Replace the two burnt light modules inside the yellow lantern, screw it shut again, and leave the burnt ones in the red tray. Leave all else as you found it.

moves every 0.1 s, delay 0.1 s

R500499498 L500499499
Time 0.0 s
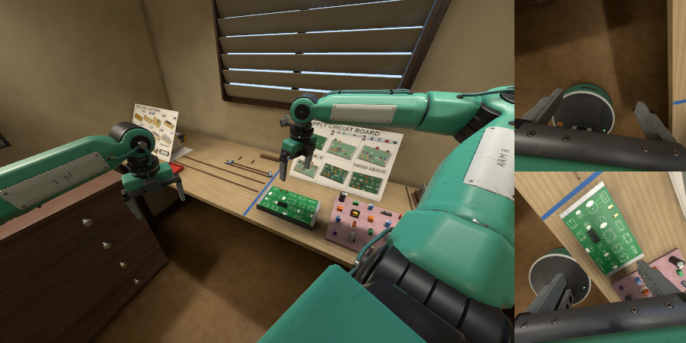C534 R533584374500600500579499561110e616525332 L429595343500600499579501561110e378550266

R500497498 L500498498
R500494499e498494501 L500495498e501496501
R500489499e498489501 L500490498e501491501
R500485498e499485502 L500485499e501487501
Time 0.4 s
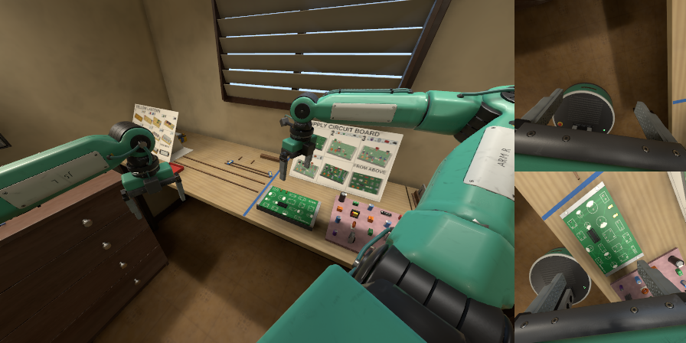C534 R533584374500600500579500561110e616525332 L429595343500600499579501561110e378551266

R500482498e499481502 L500481499e501483501
R500478498e498477501 L500478499e501479501
R500474498e498476500 L499475498e501478501
R500473499e498476500 L499473498e501478501
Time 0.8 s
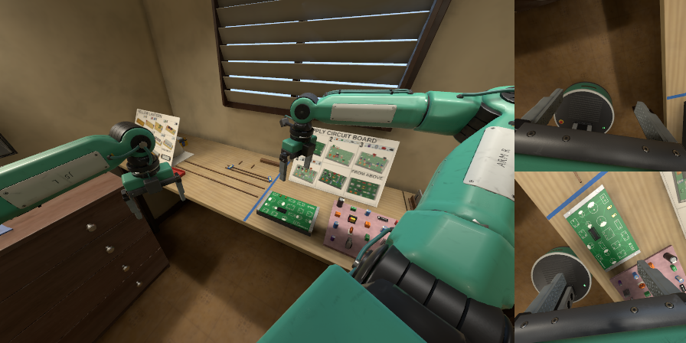C534 R533584374500600500579500561110e616526332 L429595343500600499579501561110e378551266

R500475499e498477501 L500474498e501479501
R500477499e498478501 L500477499e501479501
R500480499e498479501 L500481499e501481501
R500481498e498480501 L500482499e501483501
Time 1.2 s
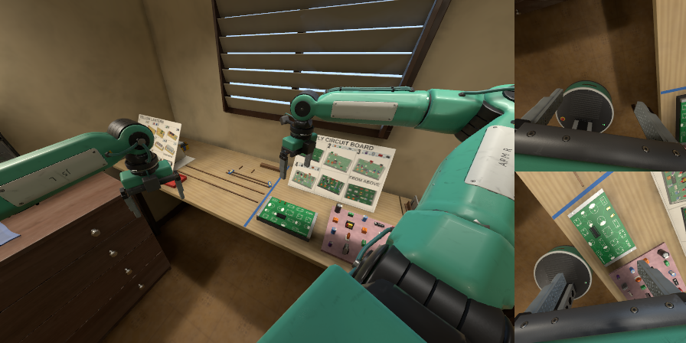C534 R533582374500600500579500561110e616525332 L429593343500600499579501561110e378550266

R500481498e499481502 L500481498e501483501
R500479498e499479502 L500479498e501481501
R500477498e498477501 L500477498e501479501
R500478498e498478501 L500478499e501480501
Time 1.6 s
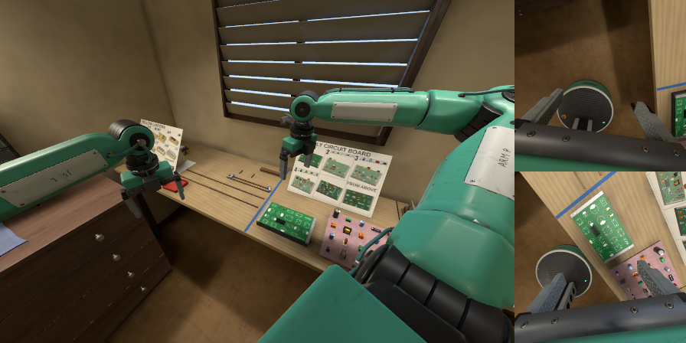C534 R533583374500600500579500561110e616525332 L429594343500600499579501561110e378551266

R500478499e498478501 L500478499e501480501
R500479499e498478501 L500479498e501481501
R500480498e498479501 L500480498e501481501
R500480498e498480502 L499481498e501482501
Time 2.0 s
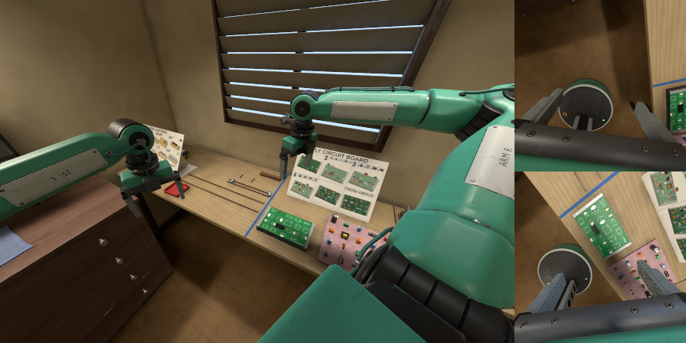C534 R533582374500600500579500561110e616525332 L429593343500600499579501561110e378550266

R500479498e498479502 L499479499e501481501
R500478498e498478501 L500478499e501480501
R500479498e498479501 L500480498e501481501
R500480499e498480502 L500480498e501482501
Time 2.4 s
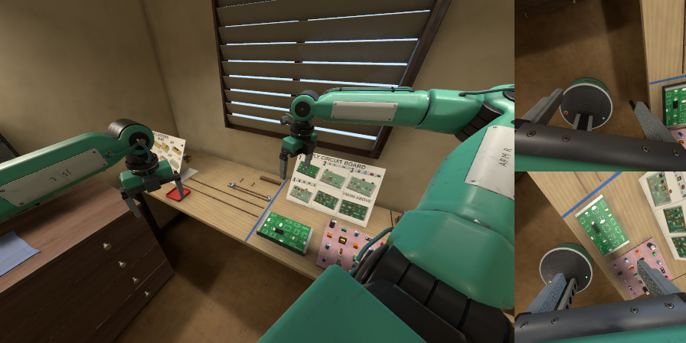C534 R533582374500600500579500561110e616525332 L429593343500600499579501561110e378550266

R500479499e498479502 L500479498e501481501
R500478498e498478501 L500478499e501480501
R500479498e498478501 L500479498e501481501
R500479498e498479501 L500479498e501481501
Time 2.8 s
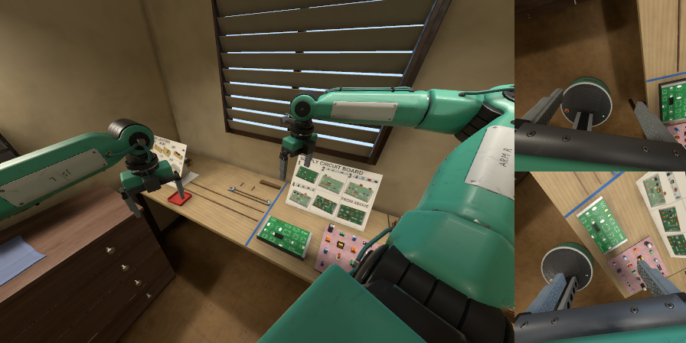C534 R533582374500600500579500561110e616525332 L429593343500600499579501561110e378550265

R500480498e498480501 L500481498e501482501
R500481498e498481502 L500482499e501484501
R500484498e499481502 L500484498e501484501
R500487498e499483503 L500487498e500486501
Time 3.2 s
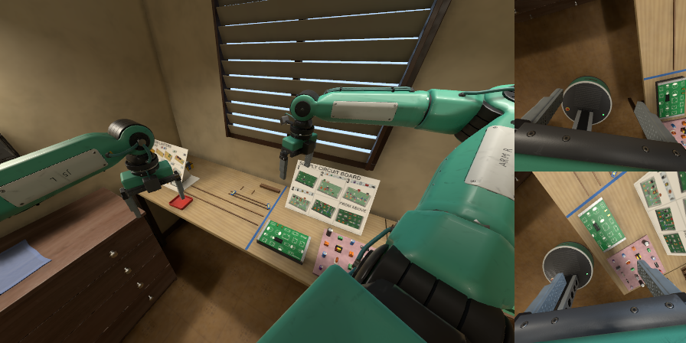C534 R533583374500600500579500561110e616525332 L429594343500600499579501561110e378551266

R500491498e498488502 L499491498e501491501
hold
hold
hold
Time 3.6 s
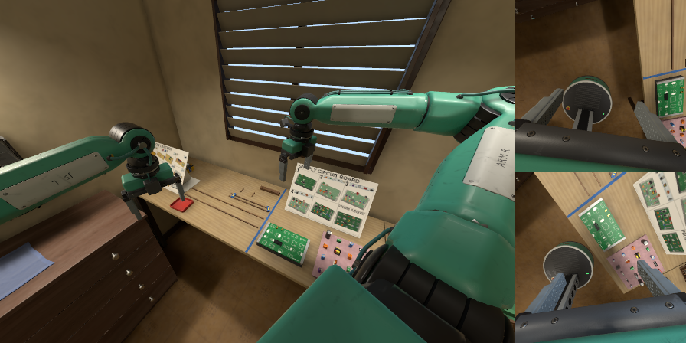C534 R533584374500600500579500561110e616525332 L429595343500600499579501561110e378550266

hold
hold
B501500501
B504499503
B509497506
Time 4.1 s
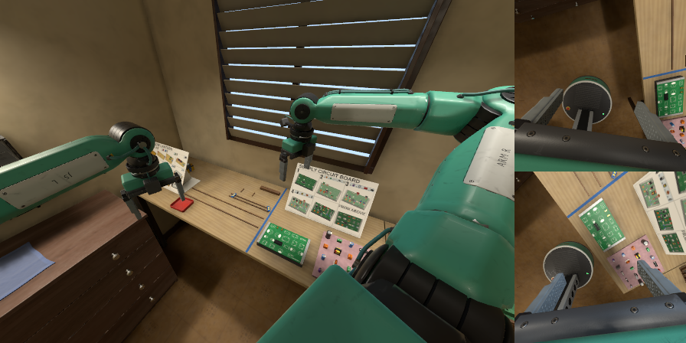C534 R533584374500600500579500561110e616525332 L429595343500600499579501561110e378550266

B515496509
B520495512
B524494514
B528493518
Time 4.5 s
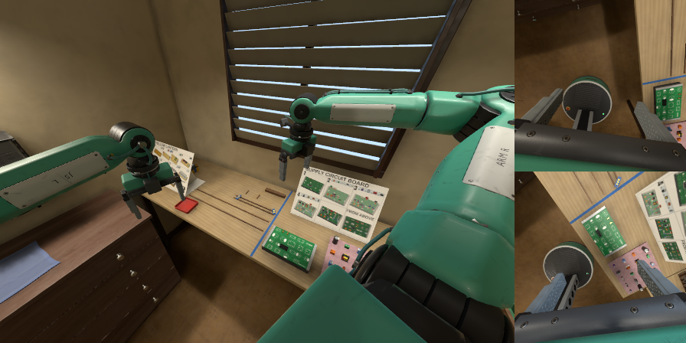C534 R533584374500600500579500561110e617524330 L428595344500600499579501561110e378550265

B533492521
B537490523
B541489525
L500500500 B544489528
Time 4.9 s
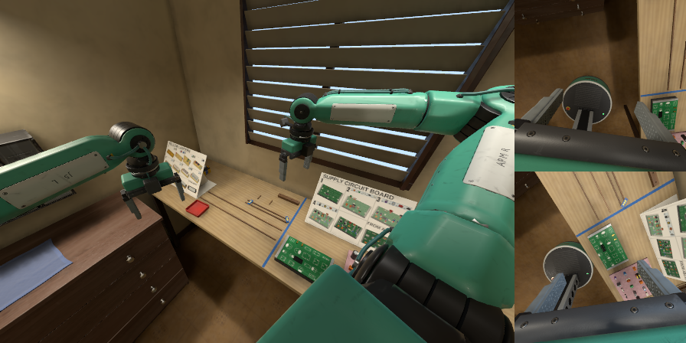C534 R533584374500600500579500561110e618524329 L428595344500600499579501561110e379550265

B547489530
B551488532
B553487533
B556486535
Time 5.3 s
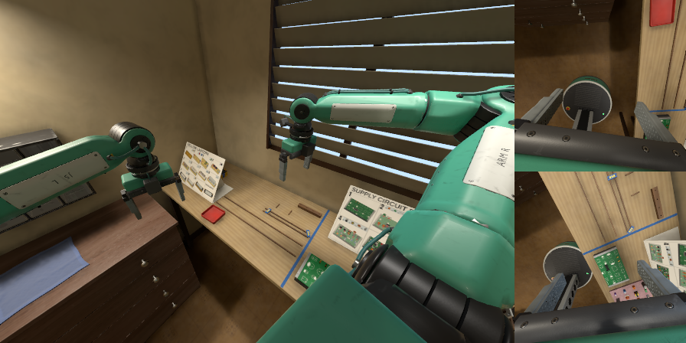C534 R533584374500600500579500561110e618524328 L428595343500600499579501561110e379550265

B558486536
B559486537
B559486537
B560486538
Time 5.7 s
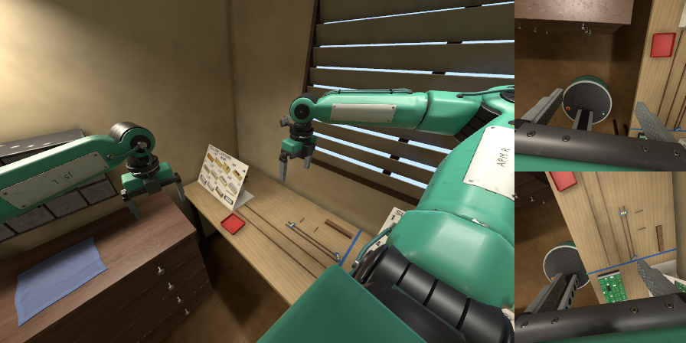C534 R533584374500600500579500561110e619524327 L429595343500600499579501561110e380550264

B561486538
B561486537
B560485537
B558486537
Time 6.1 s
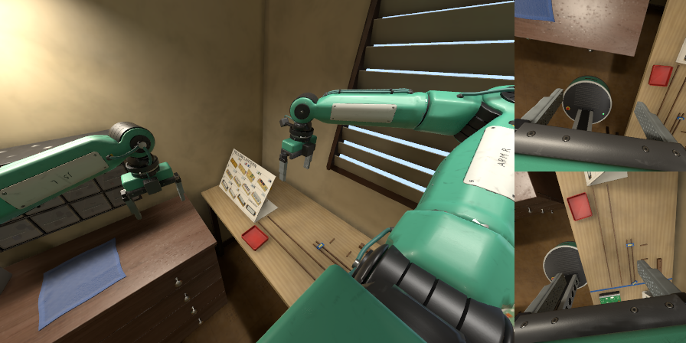C534 R533584374500600500579500561110e619524327 L429595343500600499579501561110e380550264

B557486536
B556487535
B553487533
B550488531
